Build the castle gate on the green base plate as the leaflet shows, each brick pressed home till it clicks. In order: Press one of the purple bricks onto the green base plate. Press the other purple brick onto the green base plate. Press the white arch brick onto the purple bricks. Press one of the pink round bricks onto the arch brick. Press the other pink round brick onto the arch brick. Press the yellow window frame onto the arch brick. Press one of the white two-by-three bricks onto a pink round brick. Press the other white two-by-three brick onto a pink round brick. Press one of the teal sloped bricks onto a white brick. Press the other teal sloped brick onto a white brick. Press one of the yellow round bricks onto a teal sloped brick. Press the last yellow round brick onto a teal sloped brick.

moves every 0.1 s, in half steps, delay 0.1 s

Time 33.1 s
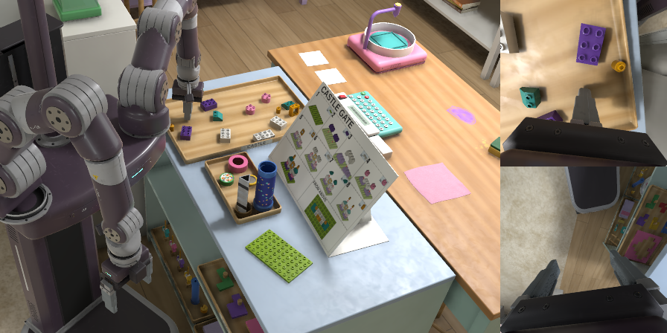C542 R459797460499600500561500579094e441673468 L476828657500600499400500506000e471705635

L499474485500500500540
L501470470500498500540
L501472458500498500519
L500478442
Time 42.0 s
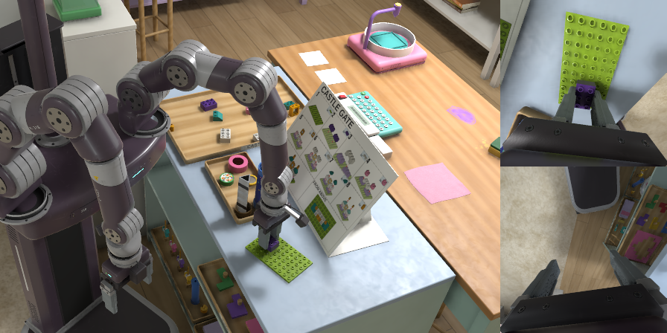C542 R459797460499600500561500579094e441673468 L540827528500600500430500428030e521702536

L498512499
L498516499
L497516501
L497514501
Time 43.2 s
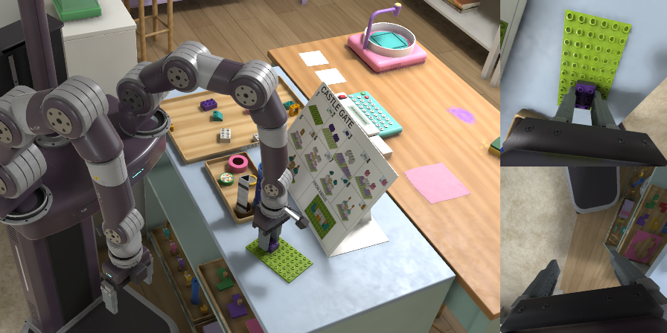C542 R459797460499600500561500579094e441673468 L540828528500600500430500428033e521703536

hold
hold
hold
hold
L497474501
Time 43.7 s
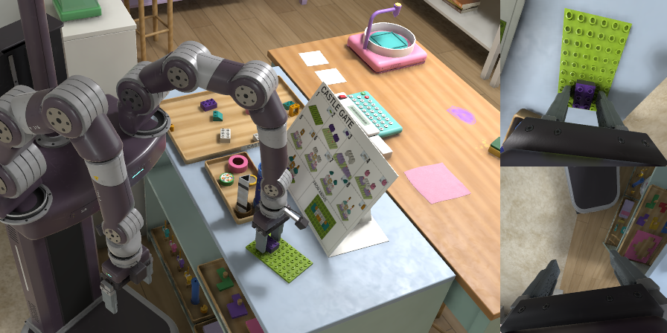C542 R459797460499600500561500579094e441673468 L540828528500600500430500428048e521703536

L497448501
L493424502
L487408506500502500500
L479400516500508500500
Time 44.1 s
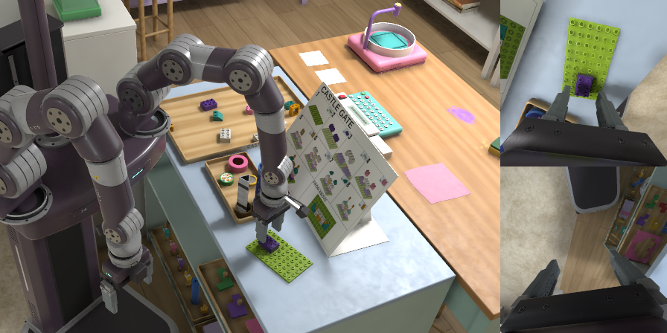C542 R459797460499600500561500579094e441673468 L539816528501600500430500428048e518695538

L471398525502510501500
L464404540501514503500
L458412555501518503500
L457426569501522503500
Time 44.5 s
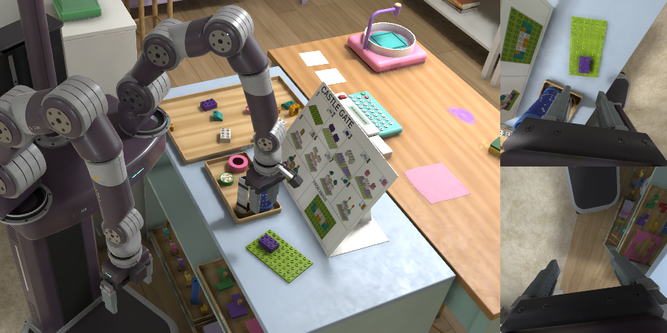C542 R459797460499600501561500579094e441673468 L532792537501600499423500437048e502672547

L454438581501526503500
L453450591502528501500
L455462596502528501500
L458474600502530501500
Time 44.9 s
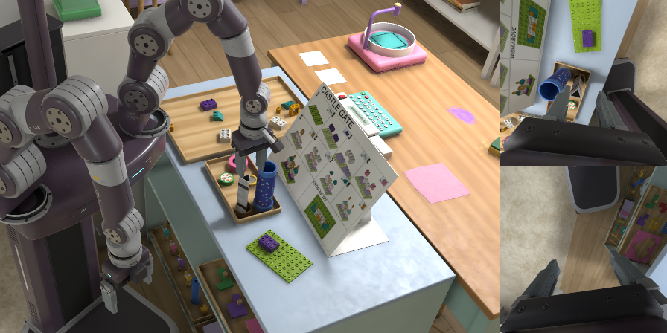C542 R459797460499600501561500579094e441673468 L522781555501600499411500453048e489662560

L460482605504532501500
L461490607504530501500
L463498608504530501500
L465504609504532501500
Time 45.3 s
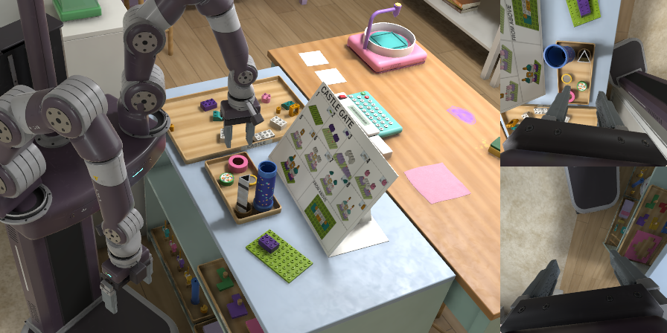C542 R459797460499600501561500579094e441673468 L515779578501600498403501475048e482659571

L465508609504532501500
L467512609504530501500
L470516608504530501500
L470522608504530501500
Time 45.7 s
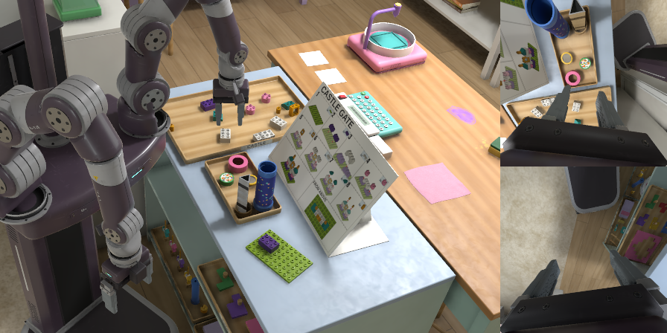C542 R459797460499600500561500579094e441673468 L508782601501600498400501498048e482662583

L470524608504530501500
L472528607504530501500
L473530605504530501500
L474534603504530501500
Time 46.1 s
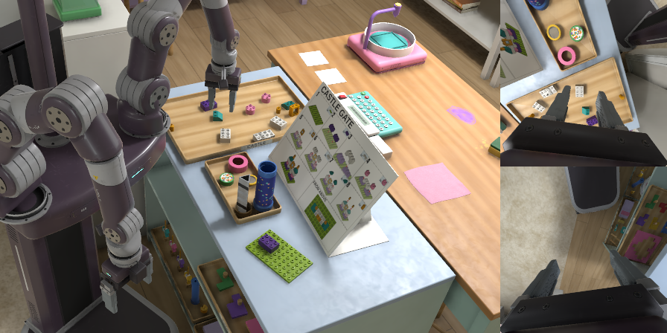C542 R459797460499600500561500579094e441673468 L503788624501600498402501521048e482669599

L474538603504528501500
L474540601504528501500
L477544600504528501500
L478548598504528500500
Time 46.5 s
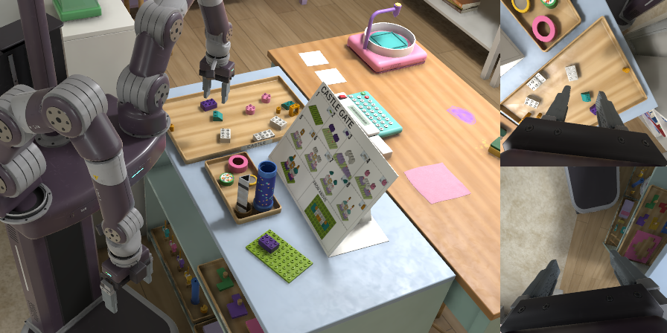C542 R459797460499600500561500579094e441673468 L498796643500600498408501539048e482676611

L476552596503528499500
L477556594502526501500
L479558588504524501500
L481550572504520500500
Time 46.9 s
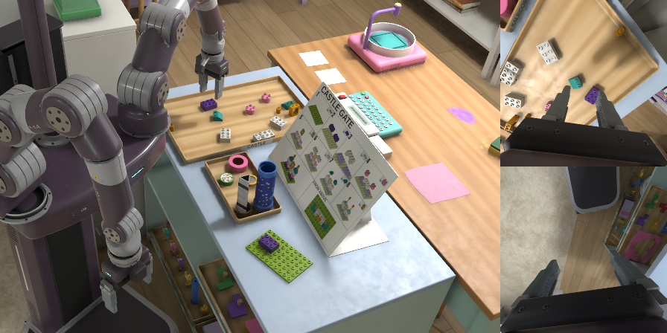C542 R459797460499600500561500579094e441673468 L494808664500600498418501557048e480691625

L486540553503516499500
L492526533504510501500
L493516519504506501500
L496508509
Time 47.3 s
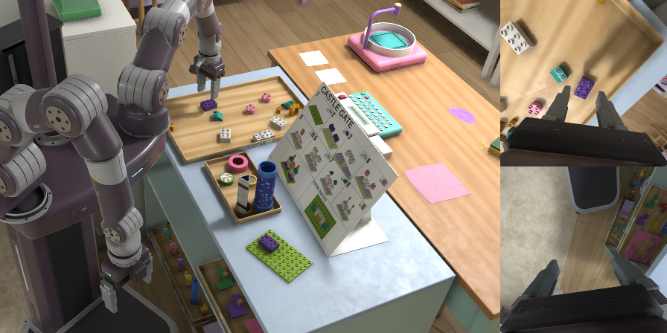C542 R459797460499600500561500579094e441673468 L491816675499600499424500565048e478704633

L499502502
hold
hold
hold
hold
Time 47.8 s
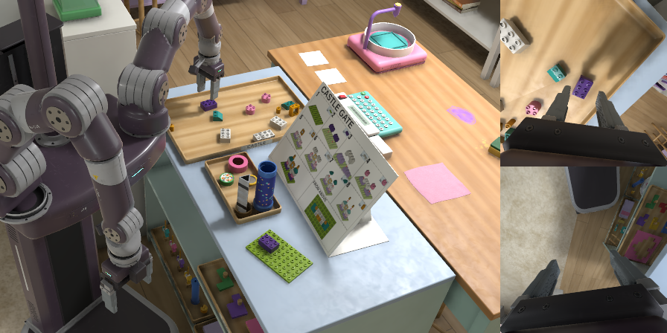C542 R459797460499600500561500579094e441673468 L491816675499600500424500565048e478704633

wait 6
L503504499500506500500
L506510502500514500500
L507514505500518500500
L506518502500520500500
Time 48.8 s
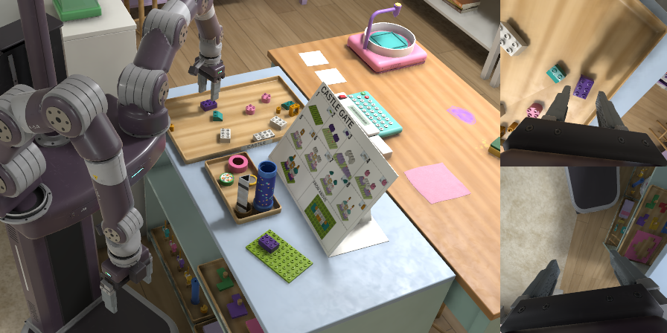C542 R459797460499600500561500579094e441673468 L492819676499600499430500572048e479707634

L502524501501526498500
L498532499501530498500
L498532499500520500500
L499526497
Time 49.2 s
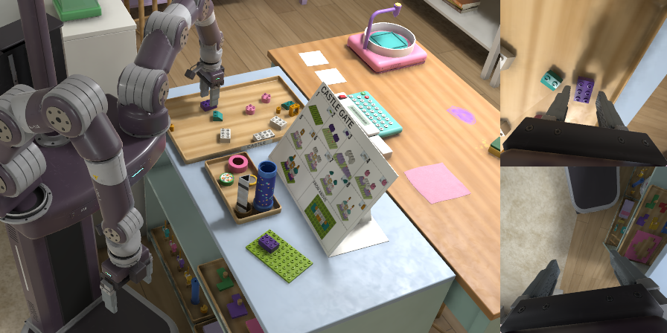C542 R459797460499600500561500579094e441673468 L493825676500600499445501583048e479713636

L501516498
L501508498
hold
hold
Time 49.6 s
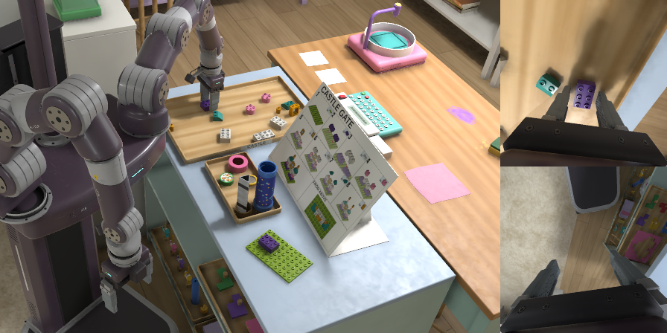C542 R459797460499600500561500579094e441673468 L493828676500600499445501583048e480715636

L498498499502500501460
L498498499500500500460
L499498497500500500460
L499498497500500500490
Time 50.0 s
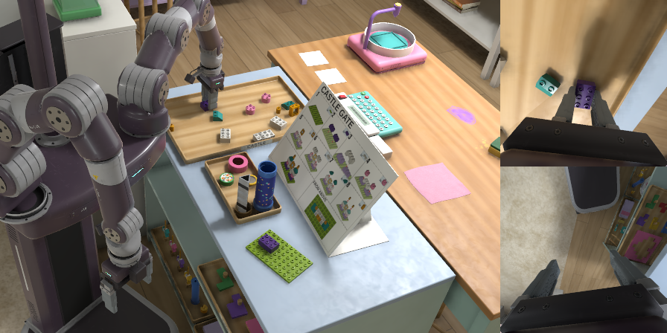C542 R459797460499600500561500579094e441673468 L493828676499600499445500583031e480715636

L501498498500500500490
L500498500501500498490
hold
hold
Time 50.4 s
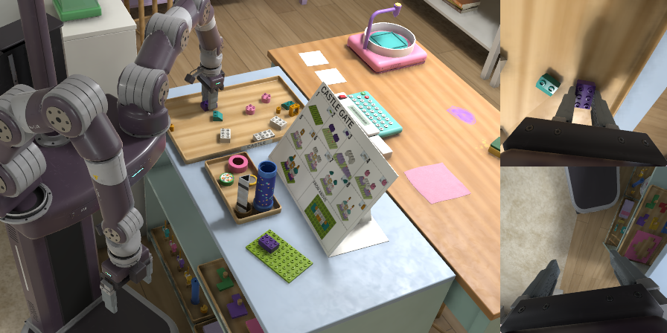C542 R459797460499600500561500579094e441673468 L493828676500600500445500583030e479715636

hold
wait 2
L499476497
L500450496
L503430486500504500500
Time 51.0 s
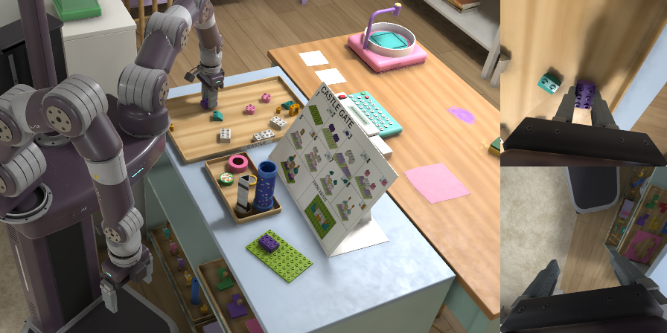C542 R459797461499600500561500579094e441673468 L493823676500600500445500583030e479710635

L511422470499508502500
L524432443499512502500
L537448420497518501500
L545458410497522501500
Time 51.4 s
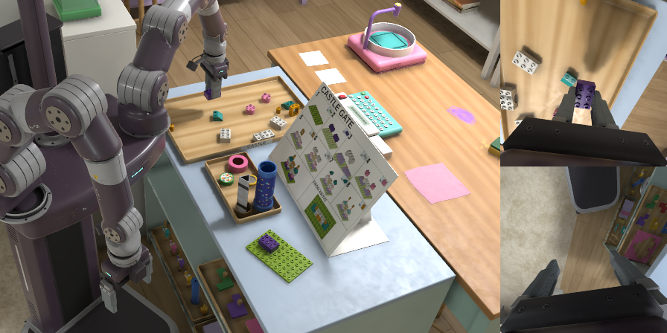C542 R459797460499600500561500579094e441673468 L498809665500600501453499588030e482695627

L550460408498522499500
L553464407498522499500
L556466408498522499500
L559468411498522499500
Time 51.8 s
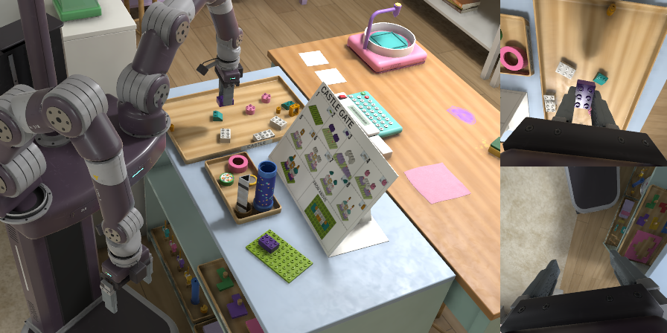C542 R459797460499600500561500579094e441673468 L510801645500600501468499595030e489684614

L559470411496522500500
L561474412496522499500
L565474413498524499500
L565474413498524499500
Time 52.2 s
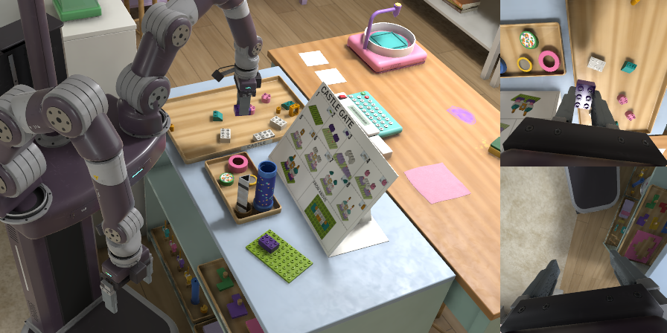C542 R459797460499600500561500579094e441673468 L523795627499600501485499599030e496678601

L567476414498522499500
L567478414498522499500
L567480414498524499500
L568482412498524499500
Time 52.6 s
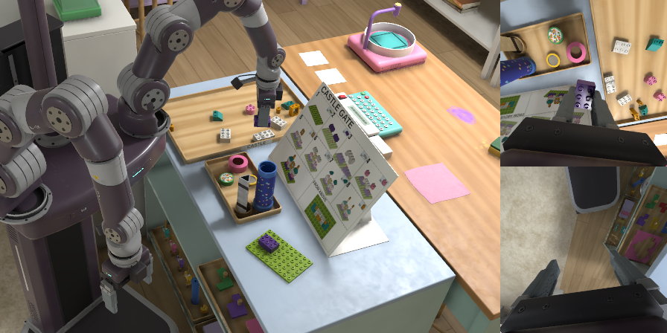C542 R459797460499600500561500579094e441673468 L538791609499600501502499600030e503676589

L566484412496522499500
L562486410496522499500
L561486408498524499500
L556488404498524499500
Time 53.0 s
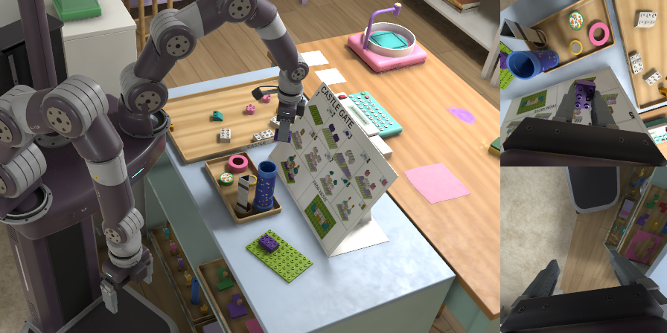C542 R459797460499600500561500579094e441673468 L550788592499600500517500599030e507676581

L548492401498524499500
L541494398499524497500
L533498395499524497500
L521504393498524499500
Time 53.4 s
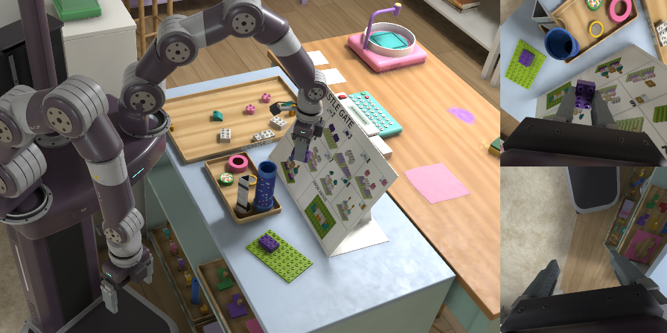C542 R459797460499600500561500579094e441673468 L562787567499600501536499593030e513679566

L511508391498522499500
L501514391498522499500
L492520390498524499500
L485528394498524499500
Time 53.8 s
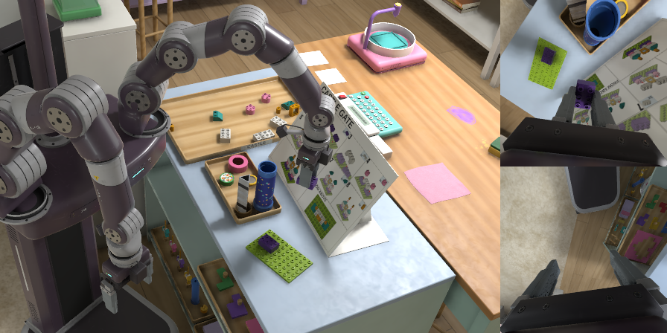C542 R459797460499600500561500579094e441673468 L563790544499600501552499586030e515682553

L479536398498522499500
L475544403498520499500
L472556410498520499500
L475570424498518499500
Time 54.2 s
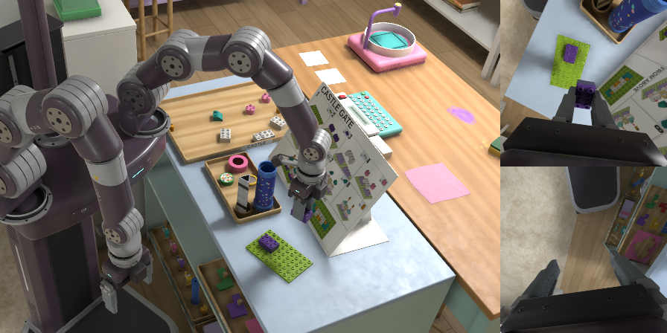C542 R459797460499600500561500579094e441673468 L558800523500600501564499576030e516689539

L478582438498514499500
L483582459498508499500
L491574479498504499500
L495558492
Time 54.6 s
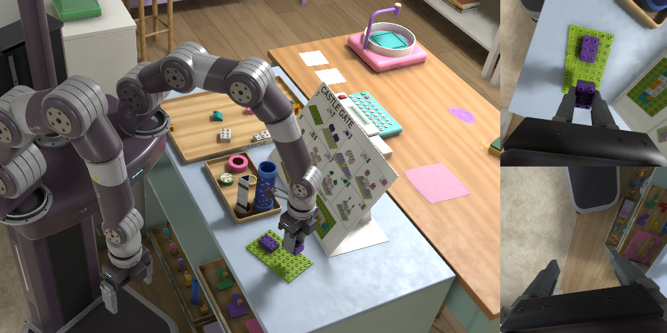C542 R459797460499600500561500579094e441673468 L555816514499600501569500572030e519699533

L497544497
L498528499
L498514499
L497504501
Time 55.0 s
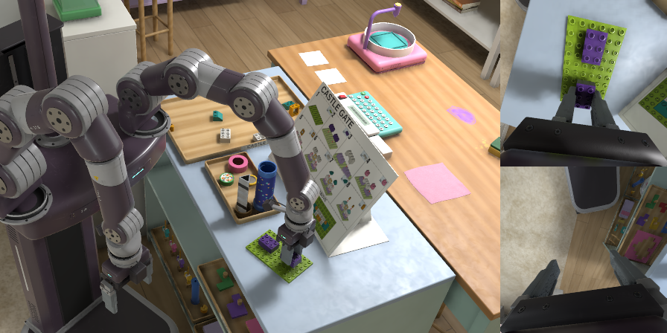C542 R459797460499600500561500579094e441673468 L555824513500600500570500572030e521708530

hold
hold
hold
hold
hold
L497498501
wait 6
L498500499
L500502500
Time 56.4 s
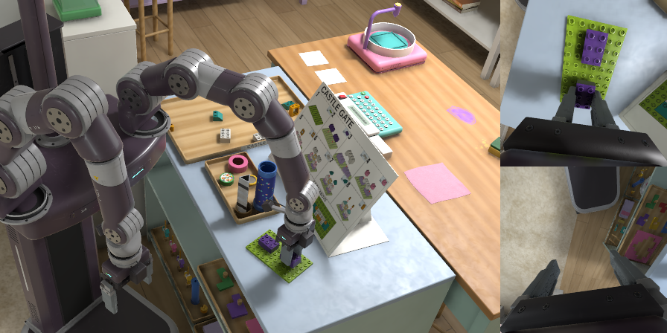C542 R459797460499600500561500579094e441673468 L555825514500600500570500572030e521708531

L502504501500502500500
L502504501
L500506500
L498508499
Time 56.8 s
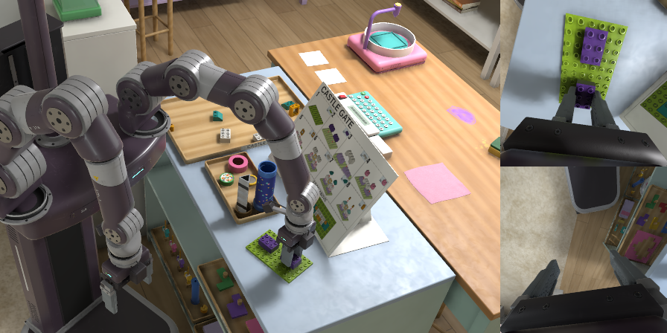C542 R459797460499600500561500579094e441673468 L555826513499600500570500571030e522710530

L498512499
L498512499
L498516499
L498518499
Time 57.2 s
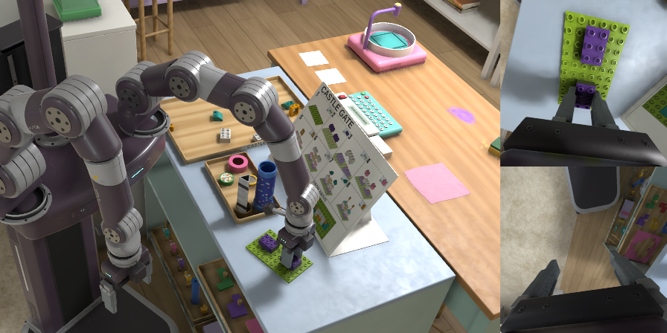C542 R458797460499600500561500579094e441673468 L555827513500600501570500571030e522711530

L497516501
L497518501
hold
hold
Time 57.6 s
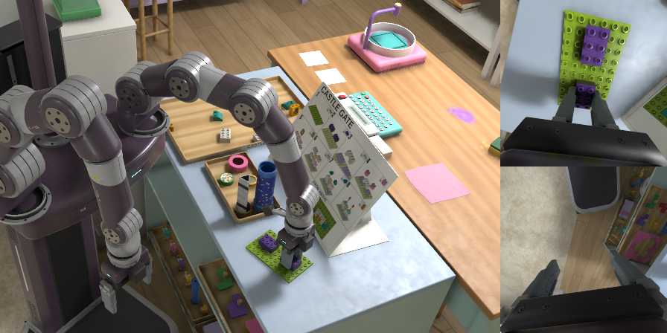C542 R458797460499600500561500579094e442673468 L555828513500600500570500571031e522712530

L497518501
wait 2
L500500500
L497498501
hold
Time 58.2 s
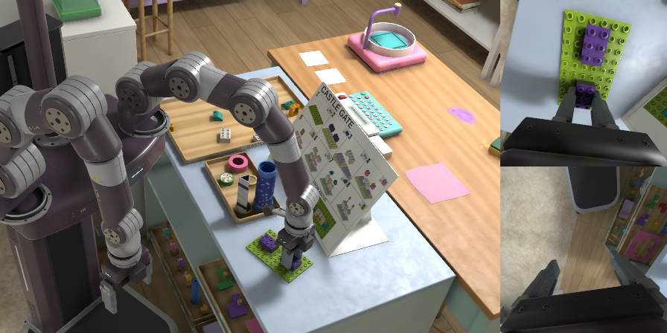C542 R459797460499600500561500579094e441673468 L555828513500600500570500571030e522711530

L496498500500500500518
hold
L497498501
hold
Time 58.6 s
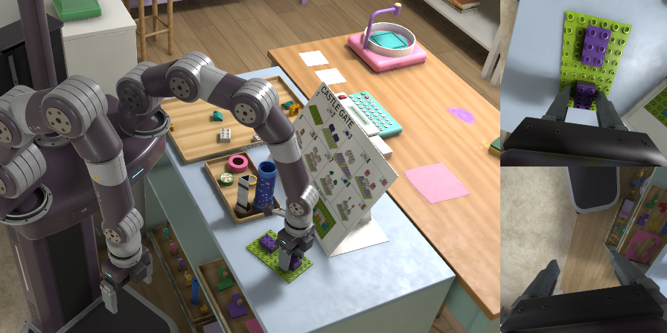C542 R459797460499600500561500579094e441673468 L555828513500600500570500571048e522711530

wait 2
L497476501
L501452503500498500500
L521440517500492500500
L540436536500484500500
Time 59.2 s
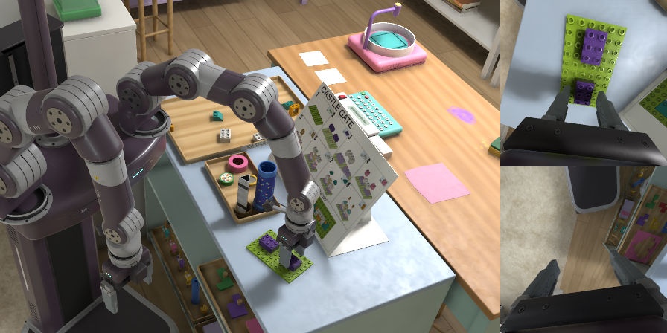C542 R459797460499600500561500579094e441673468 L556821514500600500569500572048e521705532

L546442560500478500500
L542450580500476500481
L533456594500474500500
L522458600502472501500
